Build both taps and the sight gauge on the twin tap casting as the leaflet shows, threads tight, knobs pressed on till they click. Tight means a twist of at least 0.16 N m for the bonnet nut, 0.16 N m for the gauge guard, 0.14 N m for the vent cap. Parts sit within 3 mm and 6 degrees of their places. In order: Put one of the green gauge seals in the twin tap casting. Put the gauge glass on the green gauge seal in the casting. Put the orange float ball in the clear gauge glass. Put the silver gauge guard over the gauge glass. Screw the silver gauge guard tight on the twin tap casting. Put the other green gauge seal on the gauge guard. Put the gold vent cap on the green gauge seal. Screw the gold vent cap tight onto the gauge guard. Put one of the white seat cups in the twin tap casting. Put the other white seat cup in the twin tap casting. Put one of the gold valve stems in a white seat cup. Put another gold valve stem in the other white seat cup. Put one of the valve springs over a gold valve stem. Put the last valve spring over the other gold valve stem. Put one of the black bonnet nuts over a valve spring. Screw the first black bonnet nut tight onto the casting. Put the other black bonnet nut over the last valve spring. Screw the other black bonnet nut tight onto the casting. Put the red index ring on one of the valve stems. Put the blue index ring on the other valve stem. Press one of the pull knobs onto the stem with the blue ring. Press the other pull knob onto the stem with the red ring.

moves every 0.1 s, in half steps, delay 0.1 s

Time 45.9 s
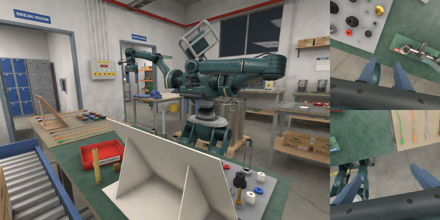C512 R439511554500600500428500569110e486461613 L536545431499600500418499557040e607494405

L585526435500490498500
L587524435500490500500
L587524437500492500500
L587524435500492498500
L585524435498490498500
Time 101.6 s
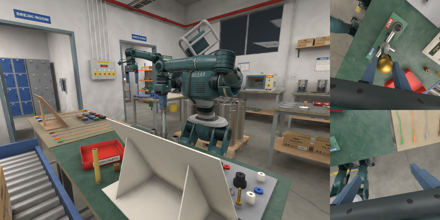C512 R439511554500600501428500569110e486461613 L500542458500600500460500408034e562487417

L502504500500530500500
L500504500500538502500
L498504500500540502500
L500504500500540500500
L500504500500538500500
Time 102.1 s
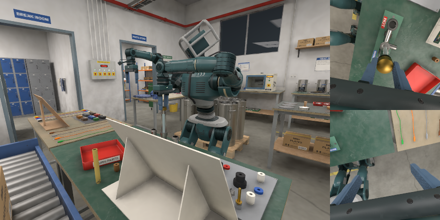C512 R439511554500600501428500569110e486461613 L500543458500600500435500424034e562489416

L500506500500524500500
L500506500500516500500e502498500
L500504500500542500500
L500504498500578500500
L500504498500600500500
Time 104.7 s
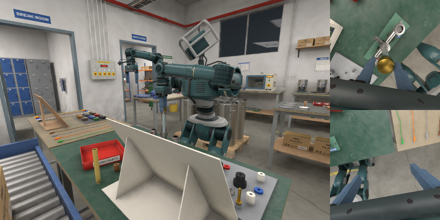C512 R439511554500600501428500569110e486461613 L500544458500600500533500594042e560499415

L500500500500414500500e506484499
L500500500500394500500
L500500500500390500500
L500500500502390498500
L500500500502388500500
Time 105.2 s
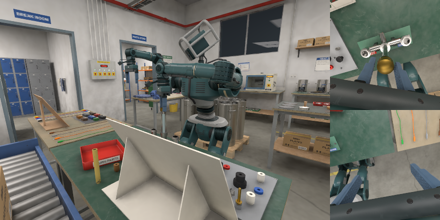C512 R439511554500600501428500569110e486461613 L500544458500600499463500593042e561496415

L500500502500388500500
L500500502500390500500
L500498500500388498500
L500498500502386500500e506480501
L500500500500388500500
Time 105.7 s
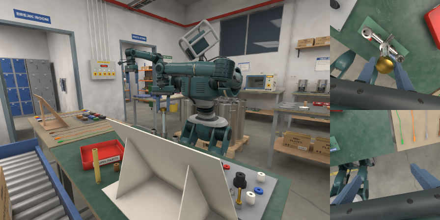C512 R439511554500600501428500569110e486461613 L500544458500600500400500509042e561493415

L500500500500388500500
L500500500500388500500
L500500500500388500500
L500500500500388498500
L500500500502386498500
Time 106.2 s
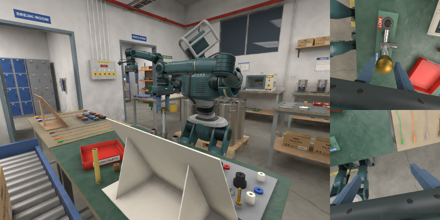C512 R439511554500600501428500569110e486461613 L500544458500600500431499428042e562489416

L500500500502388500500e503478506
L500500500500388500500
L500500500500390500500
L500500500500388500500
L500498500500388500500
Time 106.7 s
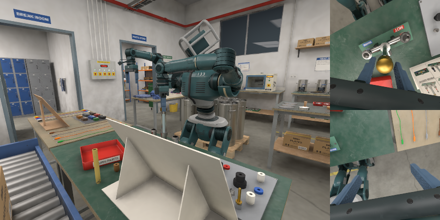C512 R439511554500600501428500569110e486461613 L500544458500600500534500406042e563484417

L500498500500390498500
L500500502500388498500
L500500500500388498500e502472512
L500500500500388500500
L500500500500388500500
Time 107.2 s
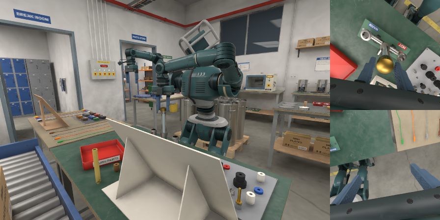C512 R439511554500600501428500569110e486461613 L500544458500600500598500478042e563477420

L500500500500388500500
L500500500500396498500
L500500500500432500500
L500500500
hold
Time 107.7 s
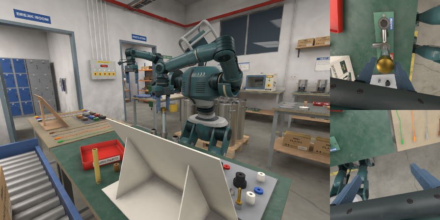C512 R439511554500600501428500569110e486461613 L500544458500600500584500554042e563473422

L500500500502500500481
hold
L500500500
hold
L500500500500508500500
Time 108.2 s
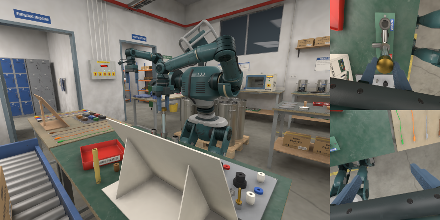C512 R439511554500600501428500569110e486461613 L500544458500600500583500556034e564473422

L500500500498546500500
L500500500498588500500
L500500498500608500500
L500500498500612500500
L500500500500614502500e498520490
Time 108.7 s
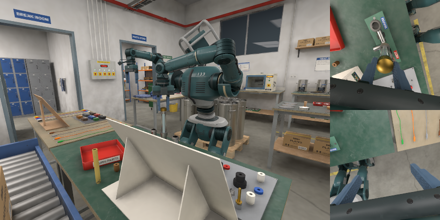C512 R439511554500600501428500569110e486461613 L500544458500600500600500508034e563477420

L500500500500612502500
L500500500500612502500
L500500498500614502500
L500500498500614502500
L500500498500612502500
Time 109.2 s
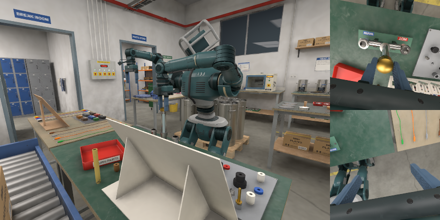C512 R439511554500600501428500569110e486461613 L500544458501600500559499419034e562483418

L500500498500612502500
L500500498502612502500e501516494
L500500498502612502500
L500500498500614502500
L500500498500614500500
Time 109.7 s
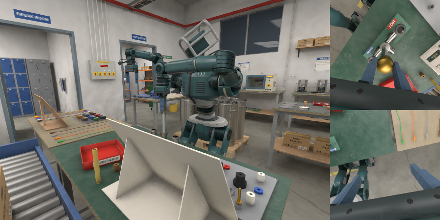C512 R439511555500600500428500569110e486461613 L500544458500600500463500407034e562488416

L500500498500614500500
L500500498500612500500
L500500498500614500500
L500500498500614502500e500510498
L500500498500614502500
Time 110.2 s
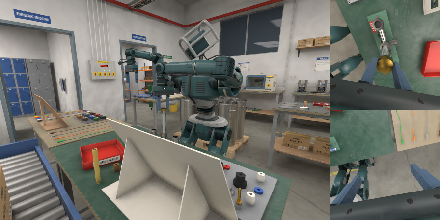C512 R439511554500600501428500569110e486461613 L500544458500600500402500483034e561493415

L500500498500614502500
L500500498500614502500
L500500498500612502500
L500500498500614502500
L500500498500614502500
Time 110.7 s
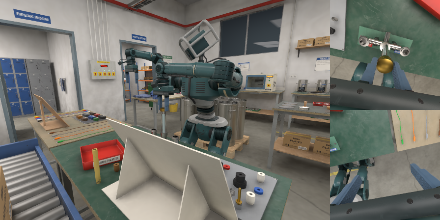C512 R439511555500600501428500569110e486461613 L500544458500600500433500575034e561496415

L500500498500614502500e502508498
L500500498500614502500
L500500498500606502500
L500500498500568500500
hold
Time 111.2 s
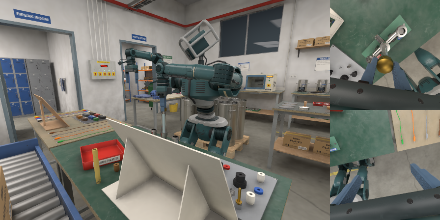C512 R439511554500600501428500569110e486461613 L500544458500600500527500596034e560499415

hold
L500500498500500500500
hold
L500500498500500500510
L500500498500498500508
hold
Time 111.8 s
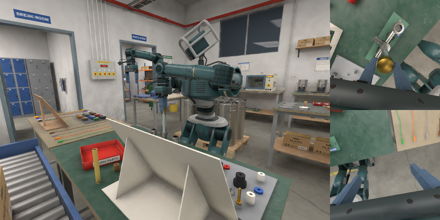C512 R439511554500600501428500569110e486461613 L500544458500600500539500592042e560499415

hold
L500500502500494500500
L500500500500456500500
L500500500500414500500
L500500500500390500500
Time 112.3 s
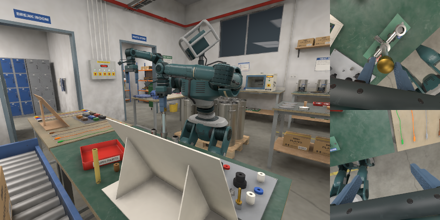C512 R439511554500600501428500569110e486461613 L500544458500600500519500598042e560499415

L500500502502386500500e502484502
L500500500502388500500
L500500500502386498500
L500498500500386498500
L500500500500386500500
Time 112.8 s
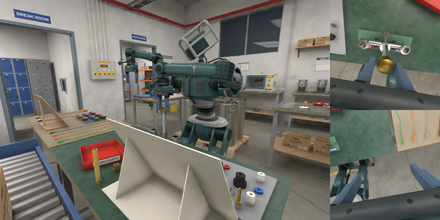C512 R439511554500600501428500569110e486461613 L500544458500600500426500567042e561496415

L500500500500388500500
L500500500500388500500
L500500500500386500500e503478504
L500500500500386500500
L500498500502386500500
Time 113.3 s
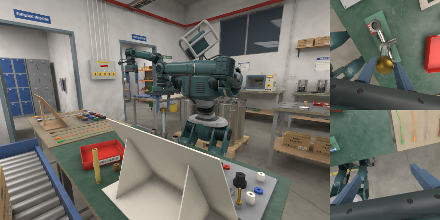C512 R439511554500600501428500569110e486461613 L500544458500600500407500463042e562491416

L500500502502388500500
L500500500500386498500
L500500500500388498500
L500500500500386500500
L500500500500386500500
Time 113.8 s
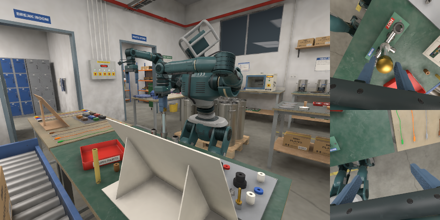C512 R439511554500600501428500569110e486461613 L500544458500600500483500402042e562488416

L500500500500388500500e501476508
L500500500500388500500
L500500500500388498500
L500500500502386498500
L500500500500386500500
